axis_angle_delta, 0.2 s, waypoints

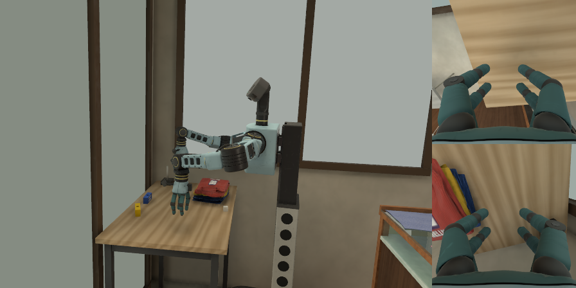R 551 -210 969, -1 0 -100, 98 -21 -1, 49, tips 18 -33 131, 19 33 131, -19 33 131, -19 -32 131. L 357 357 918, 1 0 -100, 0 -100 0, 45, tips 18 30 131, 19 -31 131, -19 -31 131, -19 31 131. Base. Camera -99 1709 1450, 22 -96 -16, -97 -23 4

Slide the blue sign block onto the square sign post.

right position: 0.0 0.0 0.0; rotation: -0.42 0.90 -0.11 0.1; gripper: 5.0; thumb: 0.0 0.0 0.0; index: 0.0 0.0 0.0; middle: 0.0 0.0 0.0; ring: 0.0 0.0 0.0
left position: 0.0 0.0 0.0; rotation: -0.93 0.35 0.11 0.1; gripper: 4.5; thumb: 0.0 0.0 0.0; index: 0.0 0.0 0.0; middle: 0.0 0.0 0.0; ring: 0.0 0.0 0.0
base: 1.4 0.2 3.2
